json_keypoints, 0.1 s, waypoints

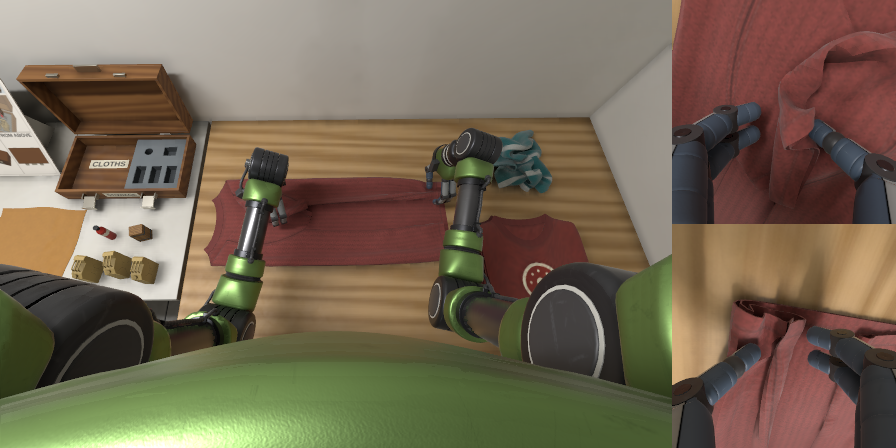R 512 -291 32, -22 0 -97, -92 -32 21, 40, tips 0 -29 145, 12 28 146, -12 28 146. L 442 169 36, -29 0 -96, 88 38 -27, 40, tips 0 29 145, 12 -28 146, -12 -28 147. Base. Head 0 68. Camera 90 -1 827, 37 0 -93, 0 -100 0
{"right": {"points": [539.0, -291.1, 149.2, 540.0, -281.6, 25.9, 484.5, -300.9, 38.6], "thumb": [0.0, -29.3, 145.2], "index": [11.5, 27.8, 146.4], "middle": [-11.5, 28.2, 146.3]}, "left": {"points": [476.9, 169.4, 151.0, 468.3, 180.8, 28.1, 415.3, 157.9, 44.3], "thumb": [0.0, 29.0, 145.2], "index": [11.5, -28.0, 146.5], "middle": [-11.5, -28.3, 146.9]}, "base": [0.0, 0.0, 0.000], "head": [-0.002, 1.185]}

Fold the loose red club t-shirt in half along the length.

{"right": {"points": [530.6, -291.6, 148.6, 531.9, -282.2, 25.2, 476.1, -300.5, 37.9], "thumb": [0.0, -30.4, 145.3], "index": [11.5, 28.1, 146.3], "middle": [-11.5, 28.5, 146.5]}, "left": {"points": [461.7, 169.4, 151.9, 454.1, 180.6, 28.9, 399.7, 159.4, 45.2], "thumb": [0.0, 28.9, 145.2], "index": [11.5, -28.2, 146.3], "middle": [-11.5, -28.8, 146.3]}, "base": [0.2, -0.1, 0.000]}
